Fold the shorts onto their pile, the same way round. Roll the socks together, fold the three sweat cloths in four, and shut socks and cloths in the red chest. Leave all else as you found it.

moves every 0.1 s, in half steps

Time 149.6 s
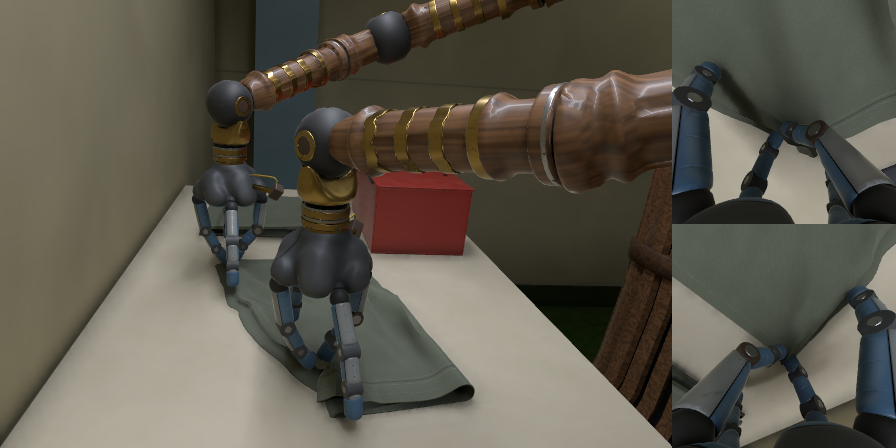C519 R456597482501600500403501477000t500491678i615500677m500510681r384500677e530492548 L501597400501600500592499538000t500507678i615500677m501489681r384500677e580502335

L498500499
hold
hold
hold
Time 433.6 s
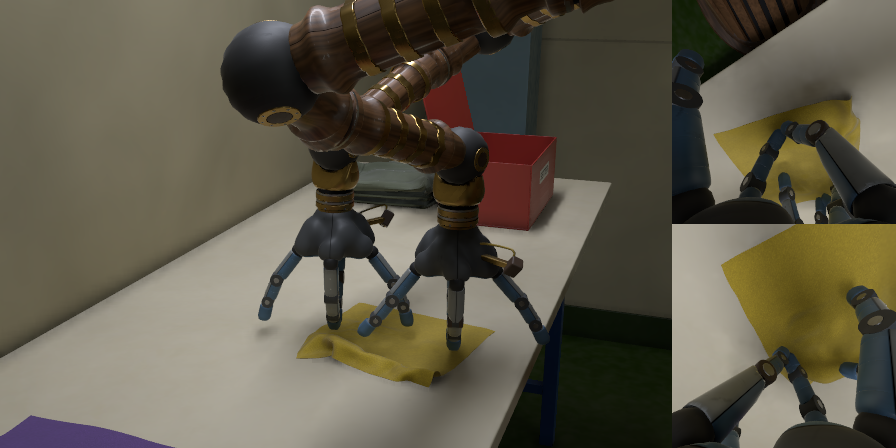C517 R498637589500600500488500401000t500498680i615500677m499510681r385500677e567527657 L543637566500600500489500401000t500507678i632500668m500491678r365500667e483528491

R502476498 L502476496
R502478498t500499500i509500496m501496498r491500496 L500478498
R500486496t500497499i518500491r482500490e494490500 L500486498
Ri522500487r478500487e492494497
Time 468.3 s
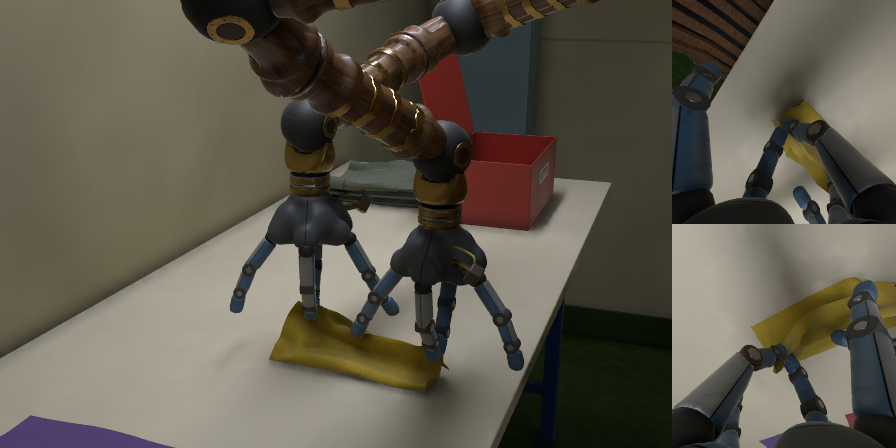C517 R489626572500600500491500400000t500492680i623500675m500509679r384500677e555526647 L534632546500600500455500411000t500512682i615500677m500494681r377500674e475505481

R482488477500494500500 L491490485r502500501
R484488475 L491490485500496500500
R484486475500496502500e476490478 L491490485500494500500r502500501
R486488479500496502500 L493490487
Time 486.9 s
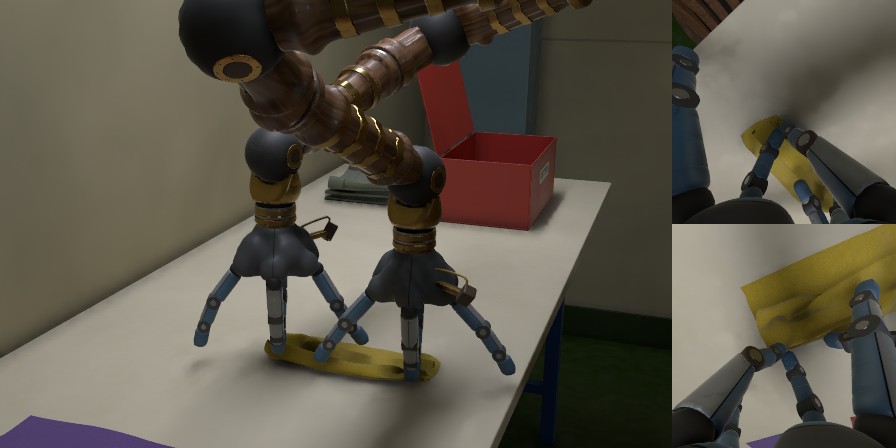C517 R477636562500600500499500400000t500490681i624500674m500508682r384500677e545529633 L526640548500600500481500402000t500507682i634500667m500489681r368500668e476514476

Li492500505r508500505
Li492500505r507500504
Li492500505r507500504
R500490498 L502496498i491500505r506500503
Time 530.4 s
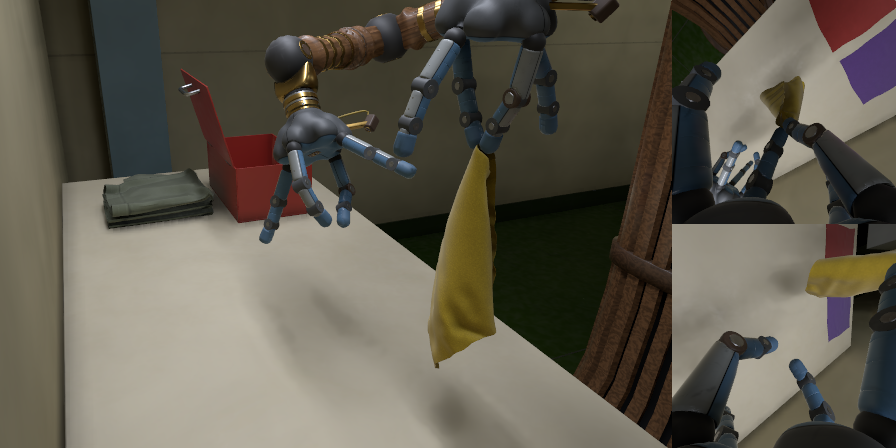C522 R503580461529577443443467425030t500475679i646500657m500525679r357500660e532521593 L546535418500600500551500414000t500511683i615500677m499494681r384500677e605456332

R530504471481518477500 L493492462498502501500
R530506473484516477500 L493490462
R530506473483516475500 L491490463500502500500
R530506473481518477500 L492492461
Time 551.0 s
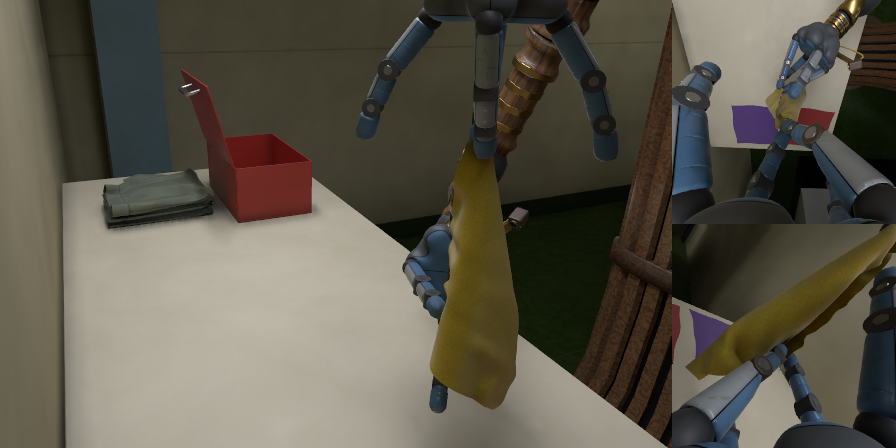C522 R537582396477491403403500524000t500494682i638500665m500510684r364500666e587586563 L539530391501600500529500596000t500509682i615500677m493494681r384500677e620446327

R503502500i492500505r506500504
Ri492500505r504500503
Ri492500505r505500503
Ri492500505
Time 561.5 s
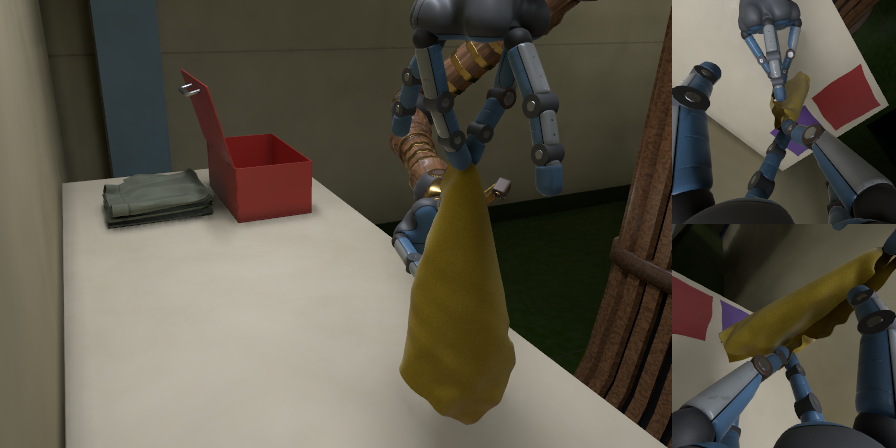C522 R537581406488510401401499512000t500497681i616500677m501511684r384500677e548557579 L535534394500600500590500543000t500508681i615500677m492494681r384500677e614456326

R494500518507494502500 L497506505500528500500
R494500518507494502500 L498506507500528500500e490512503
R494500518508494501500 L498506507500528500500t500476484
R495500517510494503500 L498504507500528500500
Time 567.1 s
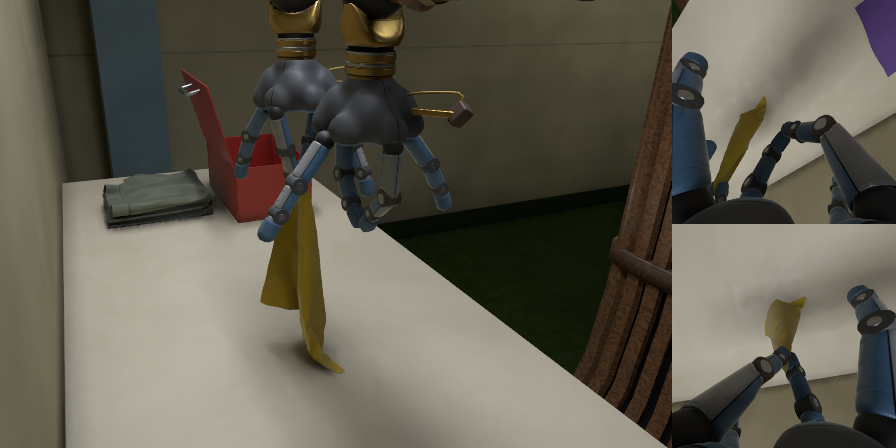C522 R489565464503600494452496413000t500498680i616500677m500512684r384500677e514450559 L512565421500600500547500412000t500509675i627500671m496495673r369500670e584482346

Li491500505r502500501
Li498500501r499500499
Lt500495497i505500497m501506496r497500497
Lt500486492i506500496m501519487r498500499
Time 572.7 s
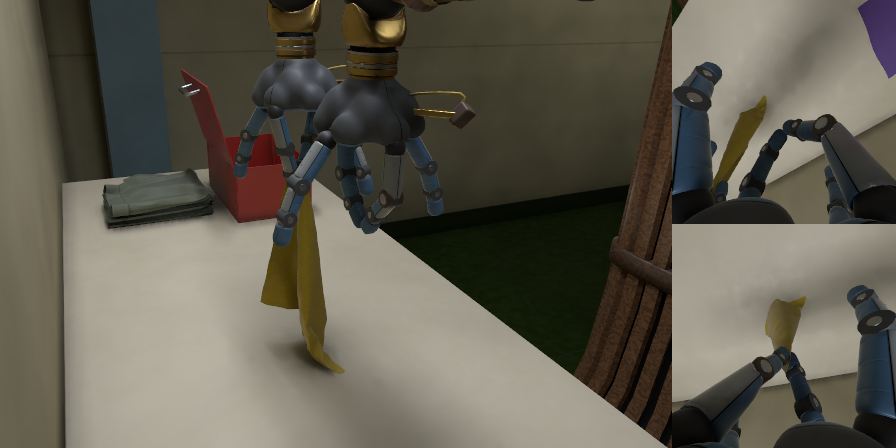C522 R489564464503600494451496413000t500498680i616500677m500512684r384500677e514449559 L513565421499600501551502414002t500513677i615500677m500491676r385500677e586482345

R500478497503504500500 L514500489513470507500t500526502i528500483m500471503r476500486
R500478497503504500500e496510498 L515500490513468507500t500521500i523500485m500473501r478500485e533518468
R499476498503504500500e494518502 L515500490513470507500t500515500i515500488m500484500r485500489e532516469
R497476500501504502500e496514501 L514500492513470507500t500506500i507500494e535520470
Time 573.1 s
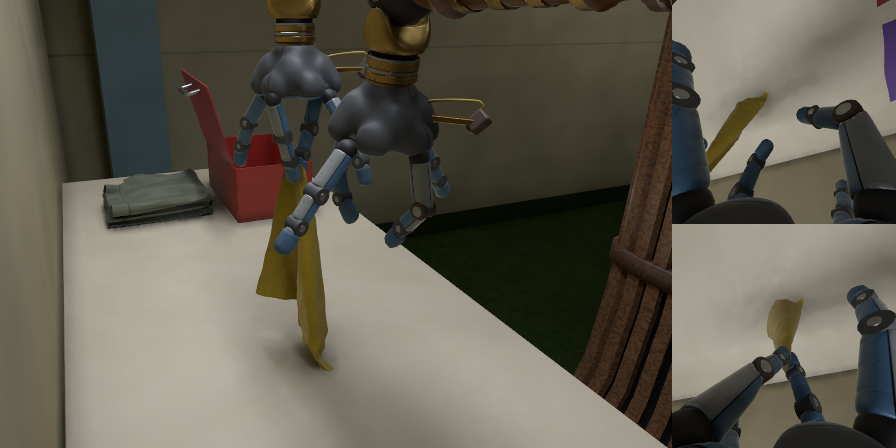C522 R488560463502600496448498414000t500498680i616500677m500512684r384500677e514449559 L515565419492599510569513429058t500539678i642500661m500461679r358500661e593486337

R497478500502504503500e498504494 L514502492515470506500r496500496e536524471
R499478498504504502500 L517502492515470506500m500500501
R500478497503506500500e495504491 L515500490513470507500t500499500m500501500r497500497
R499478498503506500500e495510497 L515500490513470507500r497500497
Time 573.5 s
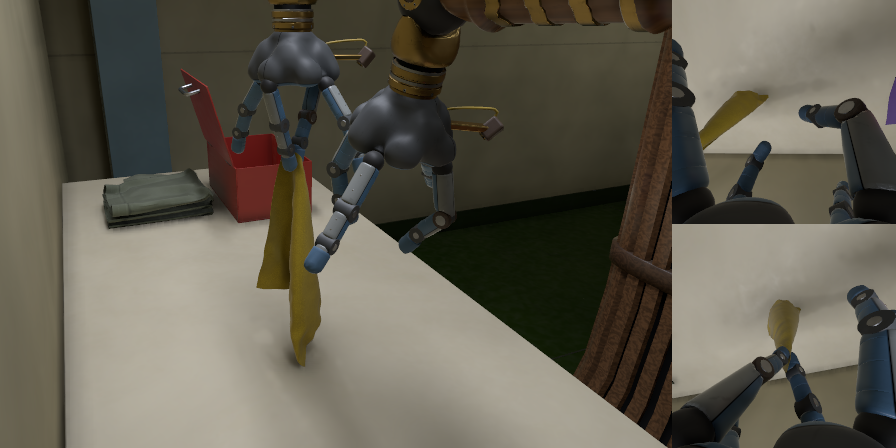C522 R487555463501600498445499416000t500498680i616500677m500512684r384500677e514448560 L517566418484597518583523449063t500541678i646500658m500459679r358500661e602490331

R497478500503504500500e495514497 L517500492513470507500r497500497
R497478500504504502500e495514497 L515500493513470507500t500499501m500501500r497500497
R499478498502504503500e497504492 L514500492513470507500r497500497
R499478498501504502500 L515502493513472507500t500499500r497500497
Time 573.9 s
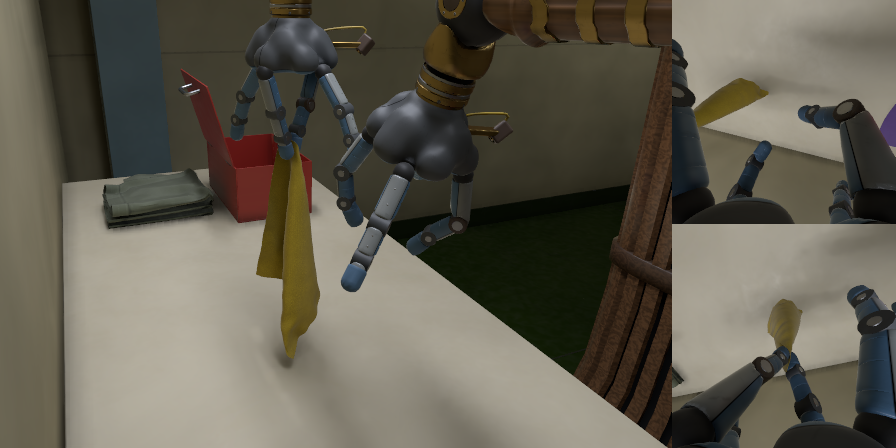C522 R486551463500600499443499418000t500498680i616500677m500512684r384500677e514449560 L520566416474594522591532473061t500540679i646500658m500460679r359500662e611495325

R500478497503506500500 L514506499516474508500
R501478494503506500500 L511508504521476507500r497500497
R501480492500506500500 L511510504523478507500r494500494
R499480493500506500500e495512497 L511510504522478508500
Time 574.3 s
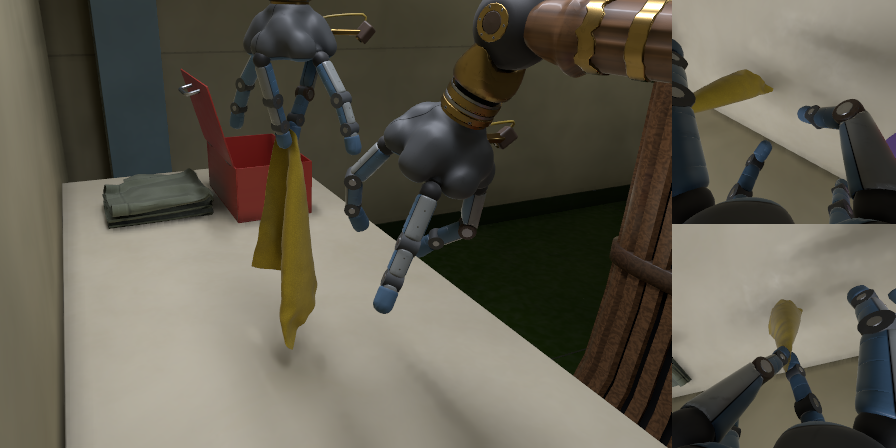C522 R486546462500600500439500421000t500498680i616500677m500512684r384500677e514447559 L522567416464588530592539496060t500540679i646500658m500460679r361500664e621506322

R499480496500508500500e492522499 L513510507522478508500
R499480496500508500500e493520498 L512510508522478508500
R501480494500506500500 L512510508522478508500
R501478494500506500500 L511510507522478508500e552564504
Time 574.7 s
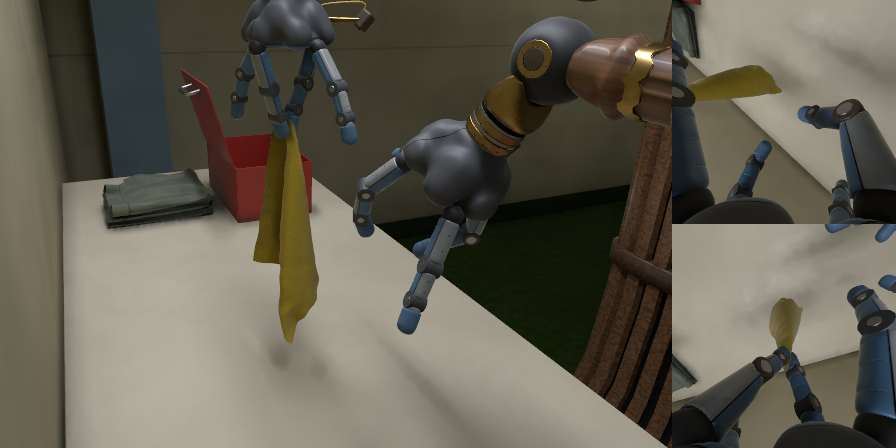C522 R485542461500600500435500424000t500498680i616500677m500512684r384500677e514449559 L523570418453580537588543519060t500540679i646500658m500460679r360500663e632520321

R501478494500506500500 L512510506522478508500e553564509
R501480494500506500500 L512510506522478508500
R501480494500506500500 L512510508523478507500
R501478494500506500500 L512510508522478508500
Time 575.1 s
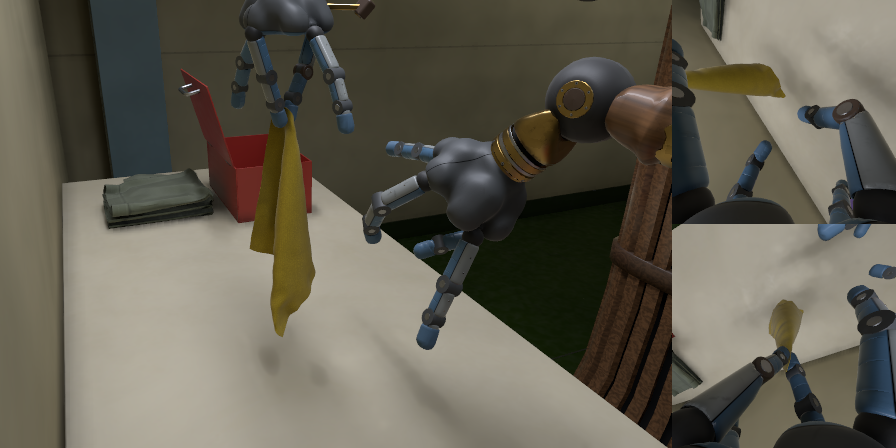C522 R485537459500600500431500427000t500498680i616500677m500512684r384500677e514447558 L525572419443571541581542541060t500540679i646500658m500460679r360500663e645535324

R501480494500506500500 L510510510522478508500
R501482494500508500500e493512491 L510510510522478508500
R502484493500506500500e489524493 L509508511525482508500
R503490495500506500500e491522492 L506510513527486509500
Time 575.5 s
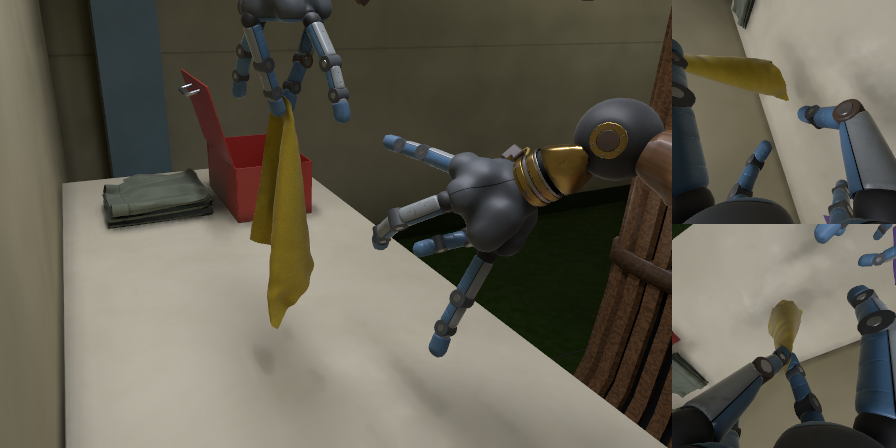C522 R484534458500600500428500431000t500498680i616500677m500512685r384500677e514448557 L526574422432560543571538560060t500540679i646500658m500460679r360500663e658552333

R503492495500506500500e494512489 L503510513529488508500
R502492493500506500500 L503508513529488508500
R504490492500506500500 L504508515526488507500
R505490493501506502500 L505508516526490507500
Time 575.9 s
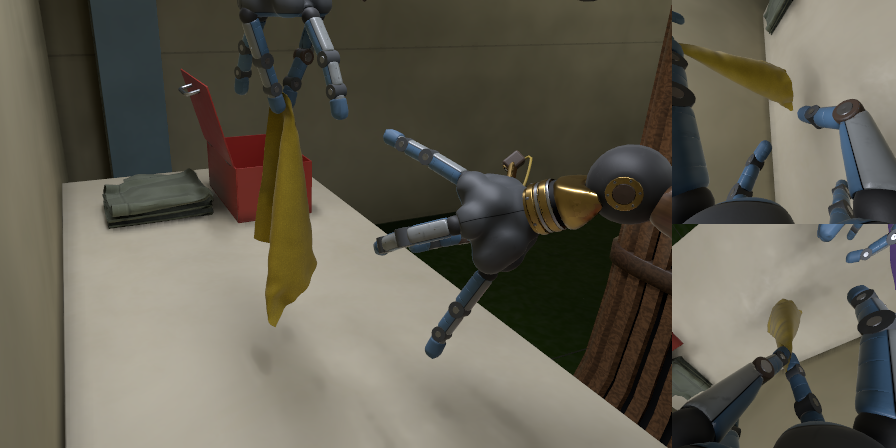C522 R485532456500600500425500434000t500498680i616500677m500512684r384500677e513449556 L526575425425546547562527573060t500540679i646500658m500460679r360500663e670565343

R503490495501506502500 L505508516529490508500
R503492495500506500500 L504510515529488508500
R504490492500506500500 L504510515527488509500
R504490492500506500500 L502508516527488509500
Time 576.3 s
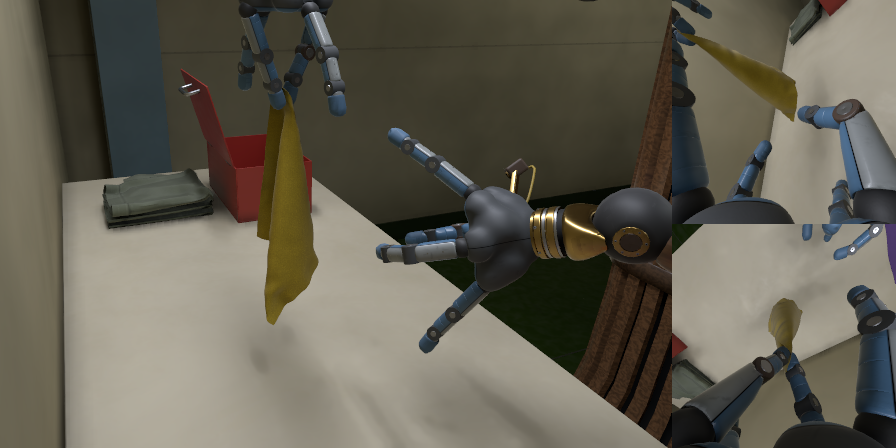C522 R485530454500600500422500438000t500498680i616500677m500512684r384500677e513448554 L527577428418530549554513583060t500540679i646500658m500460679r360500663e679573355

R505490493500506500500 L502508516529490508500
R503492495500506500500 L504508515526490507500
L505504509515494503500
R504498499
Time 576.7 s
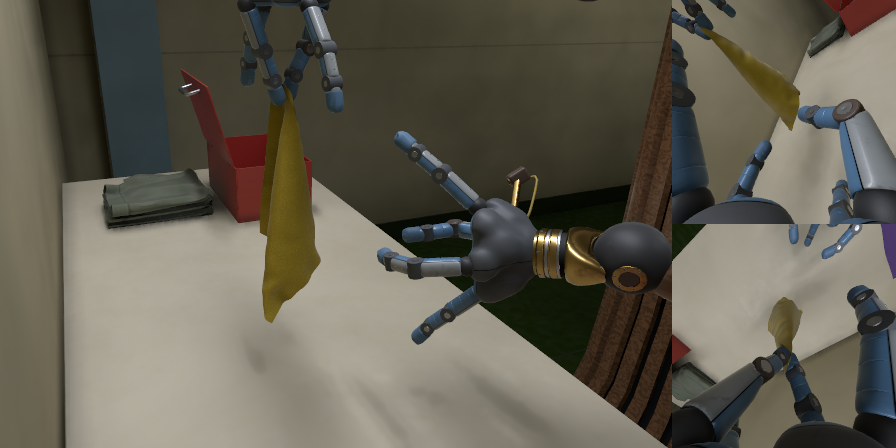C522 R485529453500600501419500441000t500498680i616500677m500512684r384500677e513447553 L527578431414518547548500588060t500540679i646500658m500460679r360500663e685578363

L501500502500500500500
hold
hold
hold
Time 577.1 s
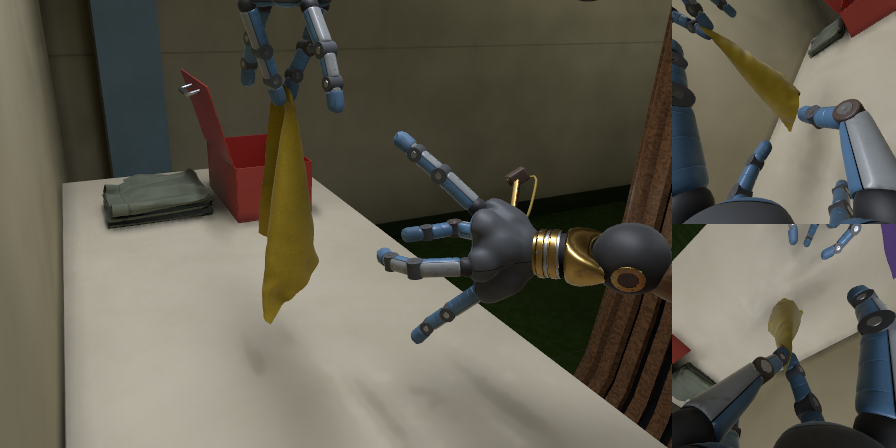C522 R485529453500600501419500441000t500498680i616500677m500512684r384500677e513447553 L526578431414518547548500588060t500540679i646500658m500460679r360500663e685578363

R502498503
hold
hold
R501498502
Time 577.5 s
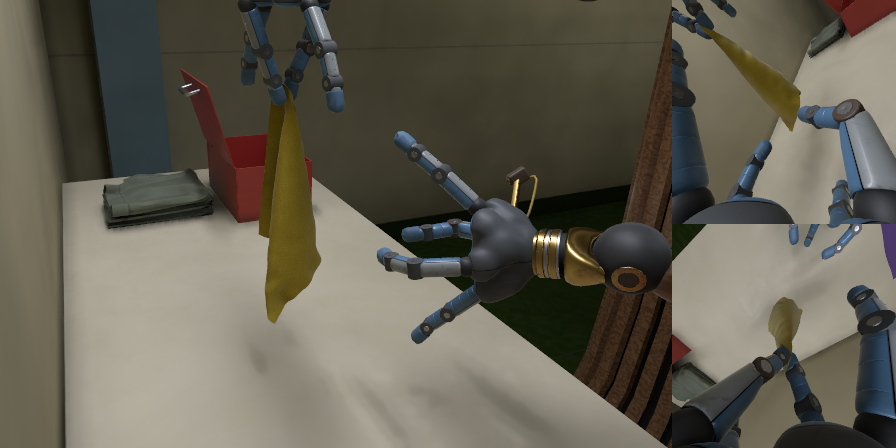C522 R485529453500600500419500441000t500498680i616500677m500512684r384500677e513447553 L526578431414518547548500588060t500540679i646500658m500460679r360500663e685578363

hold
hold
hold
hold
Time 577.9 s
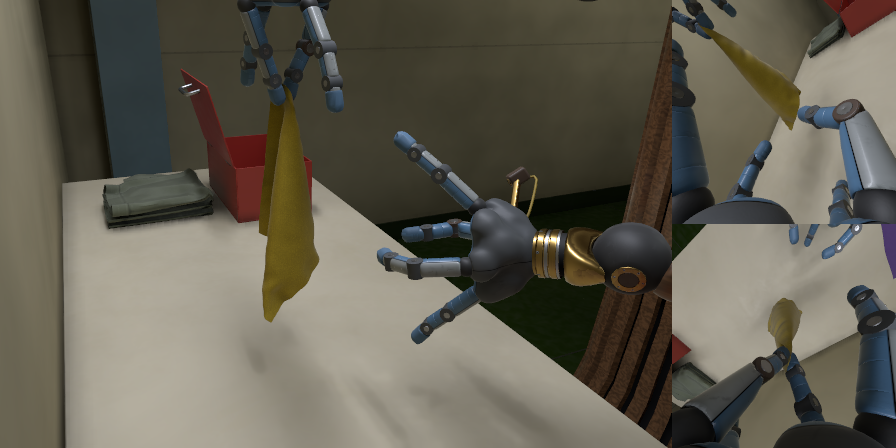C522 R485529453500600500419500441000t500498680i616500677m500512684r384500677e513447553 L526578431414518547548500588060t500540679i646500658m500460679r360500663e685578363

hold
hold
hold
hold
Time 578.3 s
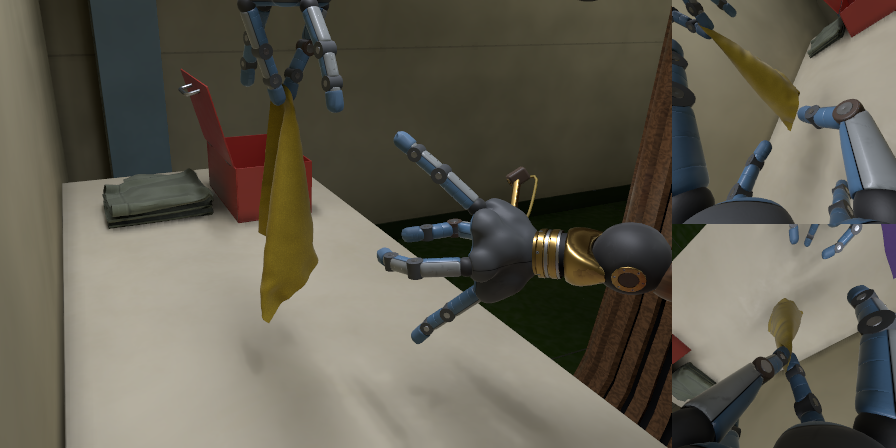C522 R485529453500600500419500441000t500498680i616500677m500512684r384500677e513447553 L526578431414518547548500588060t500540679i646500658m500460679r360500663e685578363

hold
hold
R502496503500486500500
R504496505500470500500
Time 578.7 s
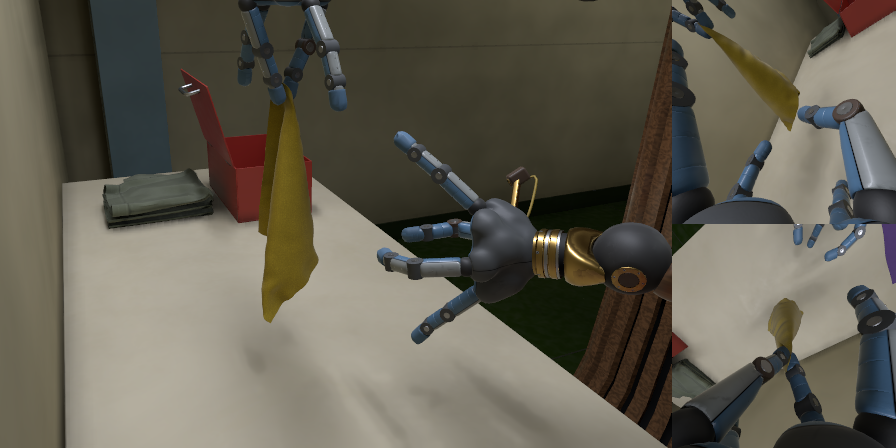C522 R485529454500600501424500435000t500498680i616500677m500512684r384500677e513448553 L526578431414518547548500588060t500540679i646500658m500460679r360500663e685578363

R505498506498464501500e497512505
R502498506498464501500e497508502
R502496506500466500500
R503498508500466500500
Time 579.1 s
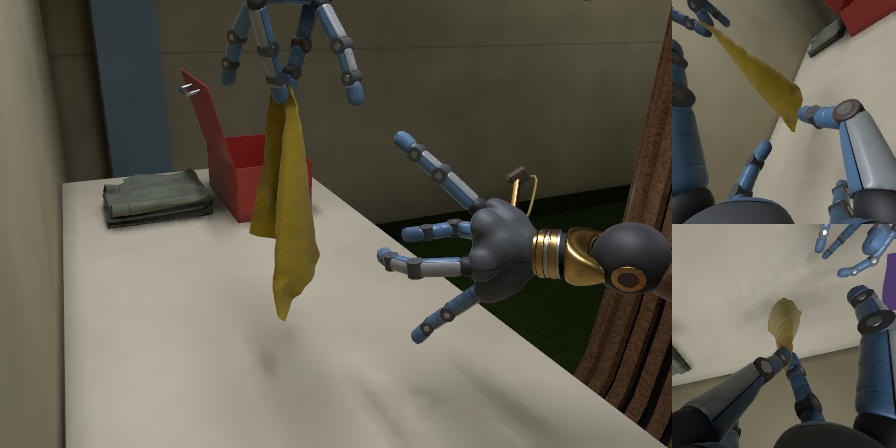C522 R485528455500600500445500417000t500499680i616500677m500512685r384500677e513449555 L527578431414518547548500588060t500540679i646500658m500460679r360500663e685577363

R505498506500466500500
R504496505500466500500e498508501
R502498506500466500500m499456471
R502498506500466500500
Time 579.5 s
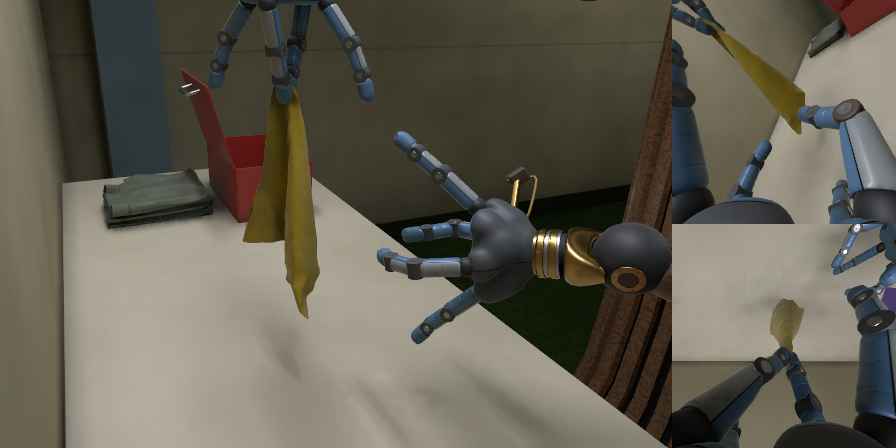C522 R485528456500600500469500405000t500499680i616500677m501513685r384500677e512452556 L526578431414518547548500588060t500540679i646500658m500460679r360500663e685578363

R504496505500464500500
R505498506500464500500e497508500
R503498508501466502500
R502498506501466502500
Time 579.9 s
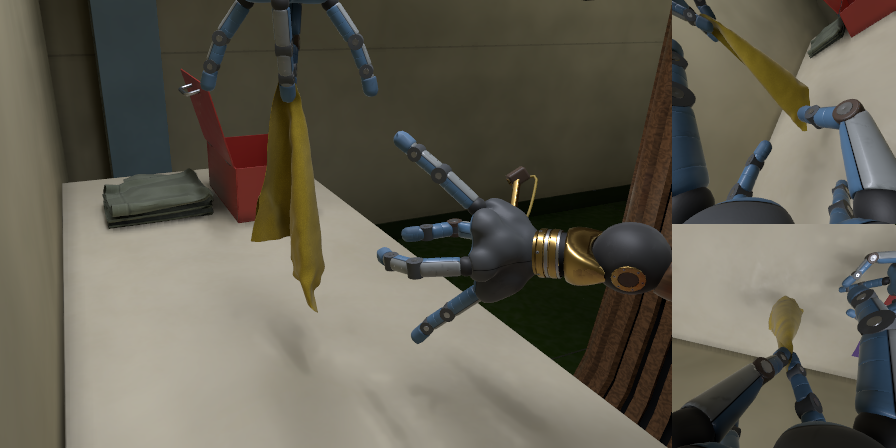C522 R486528457500600500496500400000t500499680i616500677m502512685r384500677e512453558 L526578431414518547548500588060t500540679i646500658m500460679r360500663e685577363

R502498503500466500500
R504496505500466500500
R504496505500466500500e498508501
R504498505500466500500
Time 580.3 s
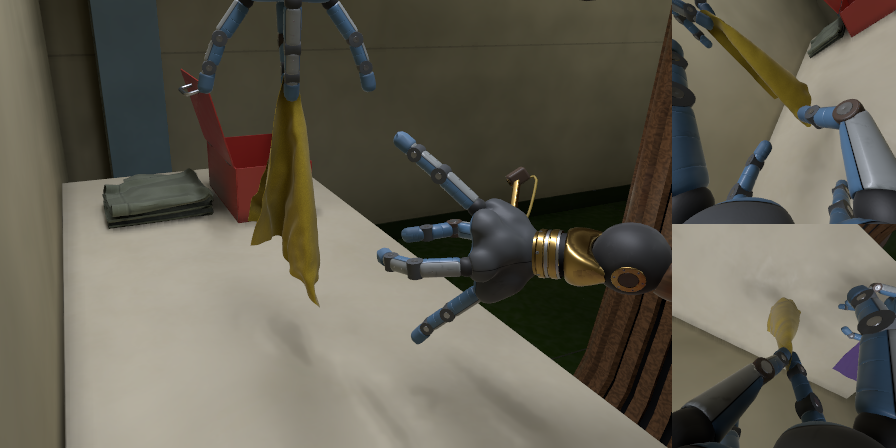C522 R486528458500600500522500403000t500499679i616500677m502513685r384500677e512455559 L526578431414518547548500588060t500540679i646500658m500460679r360500663e685577363

R503498508500466500500
R503498508500466500500e498508501
R502498506500466500500e500504503
R504496505500464500500
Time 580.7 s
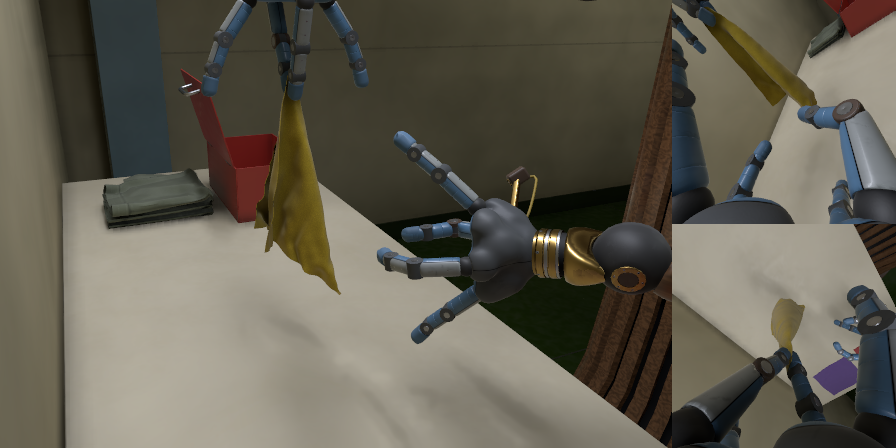C522 R486528459500600500548500412000t500500679i616500677m503513685r384500677e512457560 L526578431414518547548500588060t500540679i646500658m500460679r360500663e685578363

R504496505500464500500
R504496505500466500500
R502498506500466500500
R504500505500466500500e498508501
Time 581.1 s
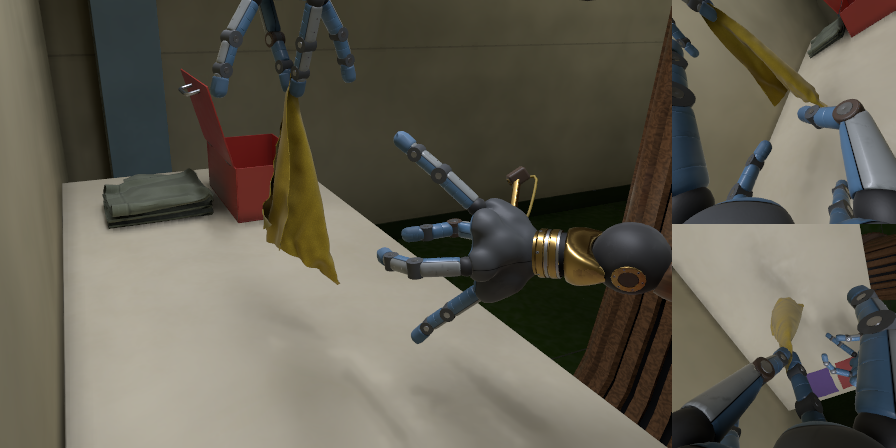C522 R486527460500600500570499428000t500499680i616500677m503512685r384500677e512460562 L526578431414518547548500588060t500540679i646500658m500460679r360500663e685577363

R505500503500466500500
R504496505501466502500
R504496505501464502500
R502496506500464500500e499504498
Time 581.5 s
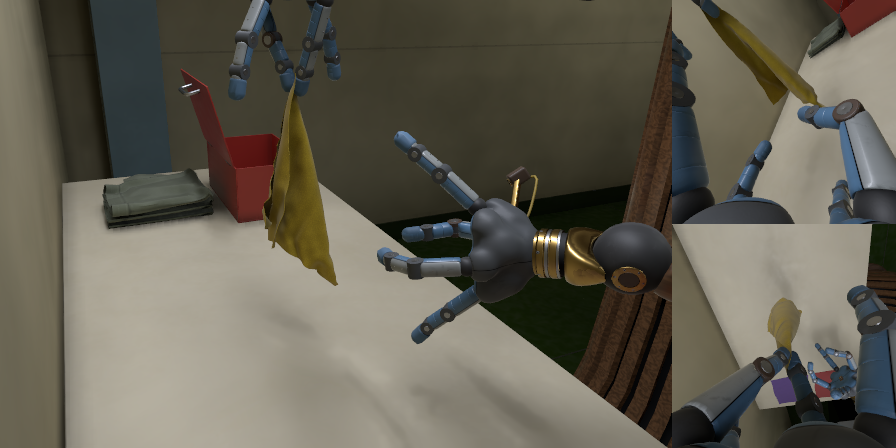C522 R486527461500600500587500450000t500499680i616500677m503512685r384500677e512461562 L527578431414518547548500588060t500540679i646500658m500460679r360500663e685577363

R502498506500466500500
R502496506501466502500
R502496506501464502500
R504498505500464500500
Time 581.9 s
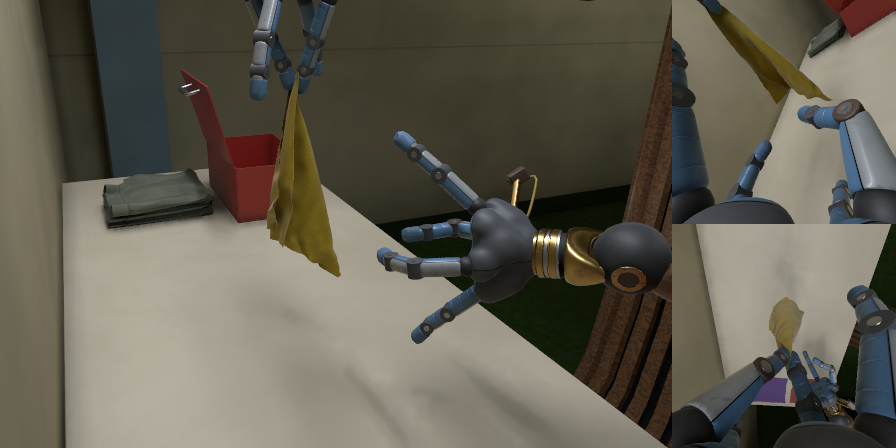C522 R486527462500600500597500476000t500499680i616500677m503512685r384500677e512462563 L527578431414518547548500588060t500540679i646500658m500460679r360500663e685578363

R505498506500464500500e500506503
R503496508500464500500e500506503
R502496506500464500500e498510501
R504498505500464500500
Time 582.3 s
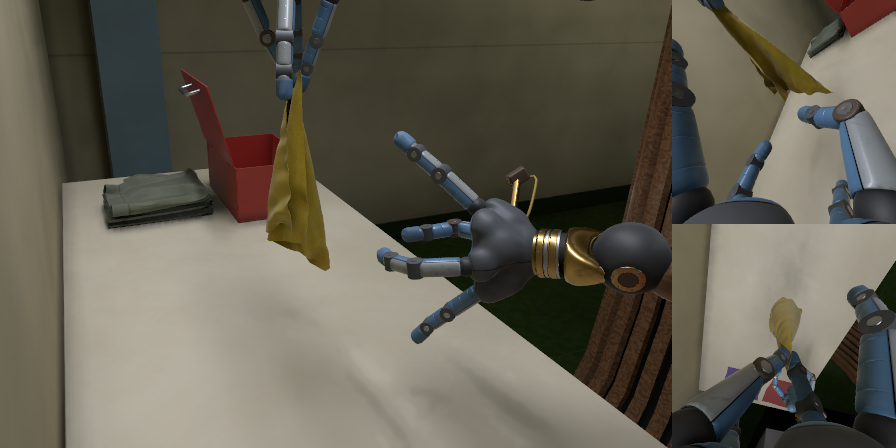C522 R486527464500600500600500504000t500499680i616500677m503512685r384500677e512464565 L526578431414518547548500588060t500540679i646500658m500460679r360500663e685578363

R504498505500466500500
R504498505500466500500e500506503
R504498505500464500500
R504496505500466500500
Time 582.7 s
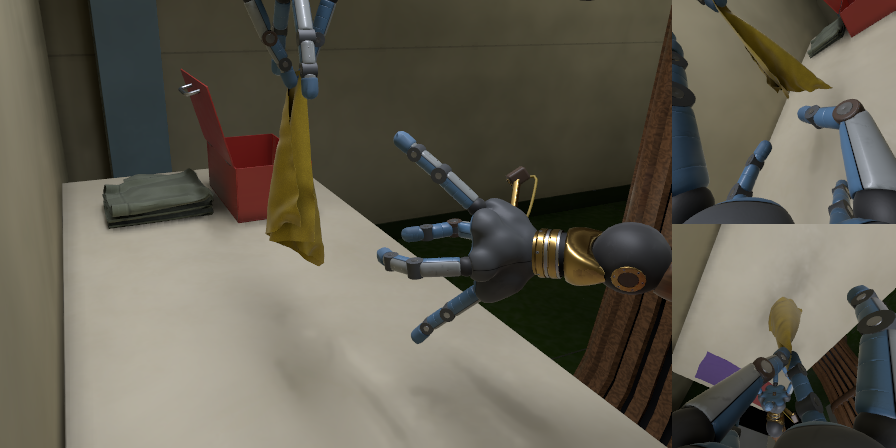C522 R486526465501600500595499531000t500499680i616500677m503512685r384500677e512465565 L526578431414518547548500588060t500540679i646500658m500460679r360500663e685577363

R502498503500480500500
hold
hold
hold
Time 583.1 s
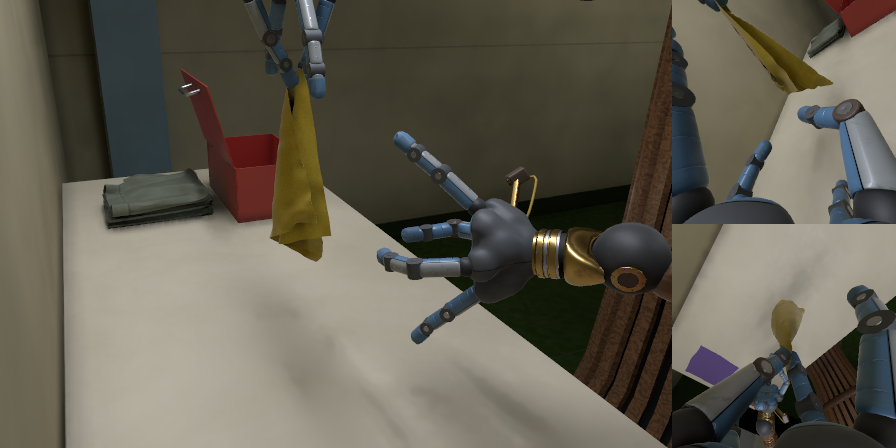C522 R486526465501600500593499536000t500499679i616500677m503513685r384500677e512466566 L526578431414518547548500588060t500540679i646500658m500460679r360500663e685577363

hold
hold
hold
hold
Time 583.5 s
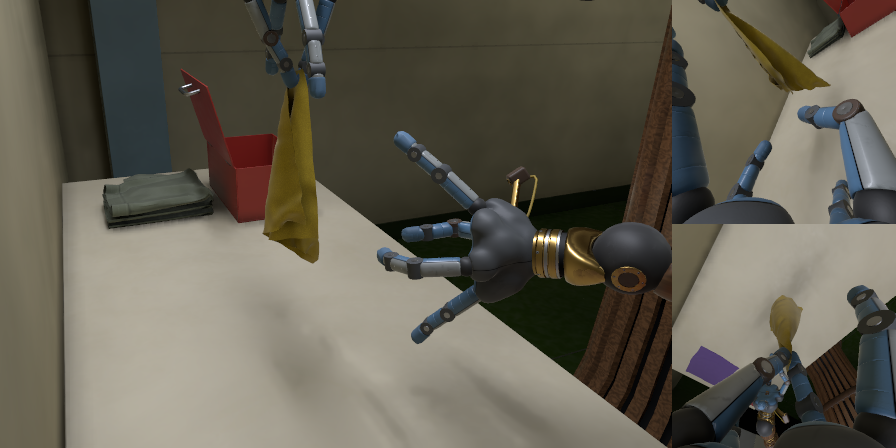C522 R486526465501600500593500536000t500499679i616500677m503513685r384500677e512466566 L526578431414518547548500588060t500540679i646500658m500460679r360500663e685577363

hold
hold
hold
hold
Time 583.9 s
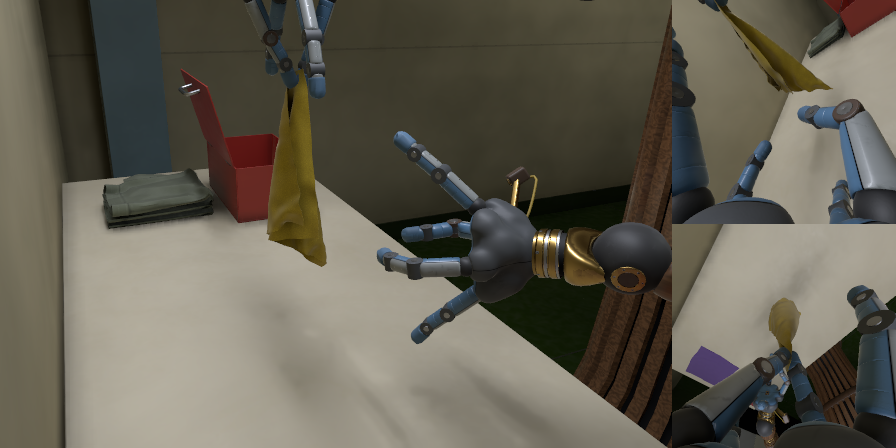C522 R486526465501600500593500536000t500499679i616500677m503513685r384500677e512466566 L526578431414518547548500588060t500540679i646500658m500460679r360500663e685577363

hold
hold
hold
hold
